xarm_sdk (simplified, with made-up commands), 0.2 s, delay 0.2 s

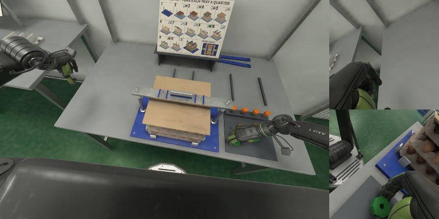R 324 -346 741, 0 1 -100, -10 99 1, 34, tips 15 22 125, 24 71 126, 6 70 126, -10 40 66, -21 40 59. L 463 438 993, 0 0 -100, -94 -33 0, 28, tips 16 -17 107, 16 -77 108, 7 -43 74, -10 -40 66, -21 -40 59. Base. Camera 89 7 1413, 50 5 -86, 10 -99 0
right.set_servo_cartesian([323.7, -346.3, 741.3, 179.4, 0.1, -174.2])
right.set_gripper_position(300)
right.move_thumb(14.9, 21.6, 124.6)
right.move_index(23.6, 70.7, 125.7)
right.move_middle(6.4, 70.3, 125.8)
right.move_ring(-9.7, 40.2, 66.3)
right.move_little(-21.0, 39.5, 59.1)
left.set_servo_cartesian([462.5, 438.2, 993.2, 179.9, -0.2, -70.8])
left.set_gripper_position(247)
left.move_thumb(15.9, -17.2, 106.7)
left.move_index(16.0, -76.8, 107.6)
left.move_middle(6.6, -43.4, 74.1)
left.move_ring(-9.8, -40.0, 65.9)
left.move_little(-21.0, -39.5, 59.5)
base.move(0.0, 0.0, 0.0)

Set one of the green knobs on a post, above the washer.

right.set_servo_cartesian([323.9, -346.3, 741.1, 179.4, 0.1, -174.2])
right.set_gripper_position(139)
right.move_thumb(16.8, 42.7, 118.5)
right.move_index(22.6, 61.9, 122.6)
right.move_middle(6.4, 61.5, 121.6)
right.move_ring(-9.7, 40.2, 62.2)
right.move_little(-21.1, 39.6, 55.7)
left.set_servo_cartesian([462.7, 438.0, 993.0, 179.9, -0.2, -70.8])
left.set_gripper_position(249)
left.move_thumb(16.0, -17.1, 106.7)
left.move_index(15.8, -77.6, 108.1)
left.move_middle(6.6, -43.4, 74.2)
left.move_ring(-9.9, -40.2, 65.5)
left.move_little(-20.7, -39.5, 59.4)
base.move(-0.2, 0.0, 0.0)
